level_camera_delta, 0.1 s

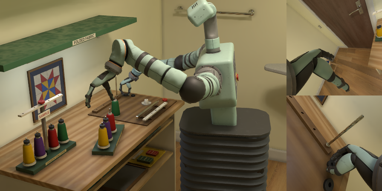R -137 919 2544, 0 100 0, -96 0 29, 18, tips 13 22 105, 18 53 105, 3 53 106. L -171 554 1464, 0 100 0, 84 0 54, 81, tips 13 10 103, 18 -89 104, 3 -90 105. Base. Camera 948, -1 34 94, 100 3 0

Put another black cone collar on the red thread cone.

R505471473500497500485t501510498i500495498m500496498 L501499500500500500500 B500500500
